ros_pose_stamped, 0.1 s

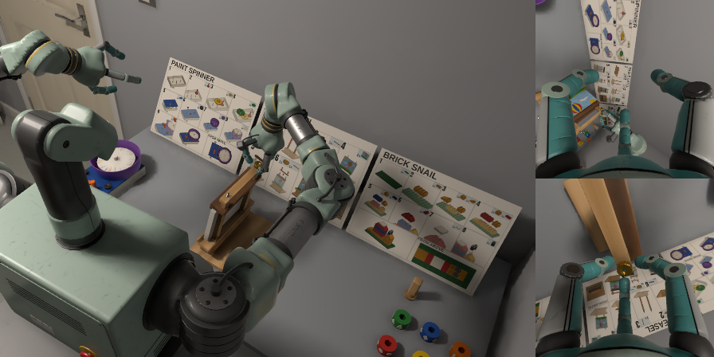R 598 -3 297, 1 20 -98, 80 58 13, 34, tips 0 -25 147, 22 12 146, -22 12 147. L 507 361 502, 81 -14 -58, 56 51 66, 82, tips 0 49 147, 42 -24 147, -42 -24 147. Camera -224 -400 1129, 65 29 -70, 46 -88 7
right_pose: {position: {x: 0.5981, y: -0.0030, z: 0.2969}, orientation: {x: -0.447, y: -0.889, z: -0.095, w: 0.040}}
right_gripper: {position: 0.0341}
right_thumb: {thumb_x: 0.0000, thumb_y: -0.0250, thumb_z: 0.1467}
right_index: {index_x: 0.0219, index_y: 0.0124, index_z: 0.1464}
right_middle: {middle_x: -0.0218, middle_y: 0.0124, middle_z: 0.1469}
left_pose: {position: {x: 0.5071, y: 0.3605, z: 0.5018}, orientation: {x: 0.464, y: 0.756, z: 0.171, w: 0.428}}
left_gripper: {position: 0.0819}
left_thumb: {thumb_x: 0.0000, thumb_y: 0.0493, thumb_z: 0.1468}
left_index: {index_x: 0.0421, index_y: -0.0245, index_z: 0.1467}
left_middle: {middle_x: -0.0424, middle_y: -0.0242, middle_z: 0.1466}

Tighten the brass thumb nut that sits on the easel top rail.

right_pose: {position: {x: 0.5979, y: -0.0026, z: 0.2980}, orientation: {x: -0.423, y: -0.900, z: -0.095, w: 0.039}}
right_gripper: {position: 0.0344}
right_thumb: {thumb_x: 0.0000, thumb_y: -0.0256, thumb_z: 0.1469}
right_index: {index_x: 0.0219, index_y: 0.0121, index_z: 0.1462}
right_middle: {middle_x: -0.0225, middle_y: 0.0124, middle_z: 0.1471}
left_pose: {position: {x: 0.5070, y: 0.3604, z: 0.5019}, orientation: {x: 0.464, y: 0.756, z: 0.171, w: 0.428}}
left_gripper: {position: 0.0818}
left_thumb: {thumb_x: 0.0000, thumb_y: 0.0498, thumb_z: 0.1470}
left_index: {index_x: 0.0421, index_y: -0.0244, index_z: 0.1469}
left_middle: {middle_x: -0.0421, middle_y: -0.0242, middle_z: 0.1467}
